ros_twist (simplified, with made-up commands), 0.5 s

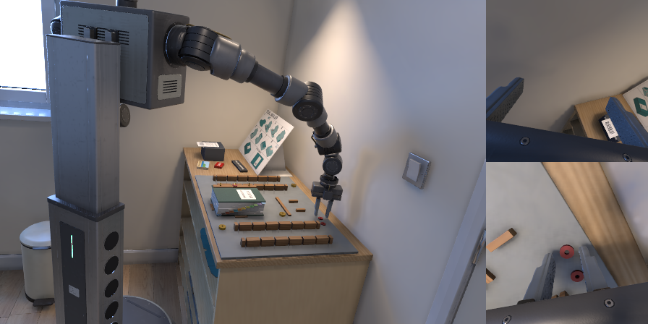R 453 -636 35, -1 0 -100, 34 -94 -1, 32. L 584 342 435, 85 20 -49, 24 -97 2, 110. Base. Camera -857 -837 652, 87 37 -33, 43 -89 12

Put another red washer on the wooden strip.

right_twist: {linear: {x: 0.000, y: 0.002, z: -0.024}, angular: {x: 0.00, y: 0.00, z: 0.00}}
right_gripper: {position: 0.032}
left_twist: {linear: {x: 0.000, y: 0.000, z: 0.000}, angular: {x: 0.00, y: 0.00, z: 0.00}}
left_gripper: {position: 0.110}
cmd_vel: {linear: {x: 0.000, y: 0.000}, angular: {z: 0.000}}
